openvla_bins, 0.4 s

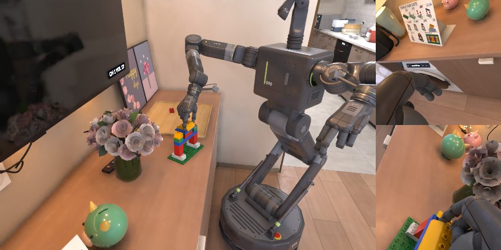R 7 -4 1125, 0 88 47, -52 39 -76, 35, tips 17 17 122, 15 88 126, 6 45 63, -10 43 56, -22 42 51. L 395 63 654, 0 88 47, 84 -25 47, 77, tips 15 0 124, 24 -93 126, 6 -93 125, -10 -40 66, -21 -39 60. Base. Camera 692, 0 -88 -47

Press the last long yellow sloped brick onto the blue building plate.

128 133 133 128 128 128 52 130 130 127 128 128 128 128 128 128 128 128 128 128 128 128 128 128 128 128 128 128 205 128 128 128 128 128 128 128 128 128 128 128 128 128 128 128 128 128 128
